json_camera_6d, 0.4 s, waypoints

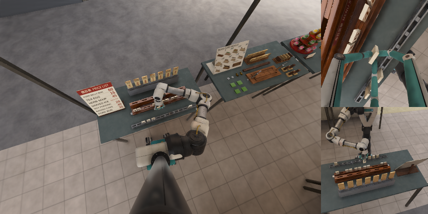R -17 6 1121, 0 36 93, 33 88 -34, 14, tips 0 -12 200, 12 7 200, -12 7 200. Base. Camera 1159, 0 -36 -93
{"arm": {"position": [-0.017, 0.006, 1.121], "rotation": [0.944, -0.307, 0.119, 0.329, 0.882, -0.338], "gripper": 0.014, "thumb": [0.000, -0.012, 0.200], "index": [0.012, 0.007, 0.200], "middle": [-0.012, 0.007, 0.200]}, "base": [0.000, 0.000, 0.000]}

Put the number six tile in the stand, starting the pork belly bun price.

{"arm": {"position": [0.143, -0.070, 1.143], "rotation": [0.944, -0.308, 0.117, 0.330, 0.881, -0.339], "gripper": 0.000, "thumb": [0.000, -0.006, 0.198], "index": [0.010, 0.003, 0.199], "middle": [-0.009, 0.003, 0.198]}, "base": [0.000, 0.000, 0.000]}
